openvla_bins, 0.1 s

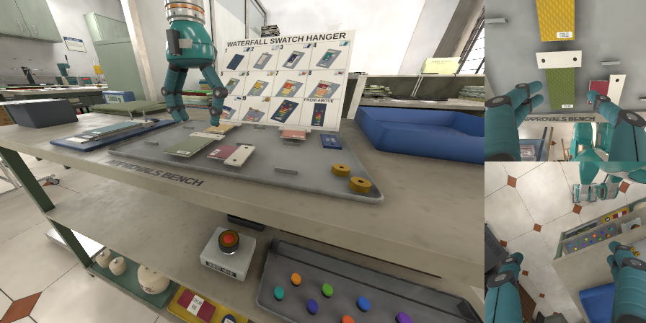R 308 -57 -150, 0 90 45, -74 -30 60, 126, tips 0 -75 146, 12 74 147, -12 74 147. L -93 -92 329, -1 90 44, 91 19 -37, 68, tips 0 43 145, 12 -43 147, -12 -42 147. Base. Camera 138, 0 -89 -45

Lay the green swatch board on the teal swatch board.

128 128 128 128 128 128 255 128 128 128 128 128 128 128 128 128 129 129 128 128 128 129 137 128 128 128 128 128 128 128 128 128 128 128 128
